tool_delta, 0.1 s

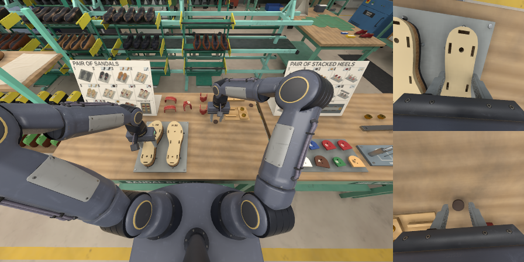R 114 597 481, 0 100 0, -100 0 0, 42. L -235 573 302, 0 100 0, -100 0 -4, 56. Base. Head 0 56. Camera 627, 0 83 56, 100 0 0

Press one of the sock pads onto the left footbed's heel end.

R500500508 L500500505500500500490 B500500500
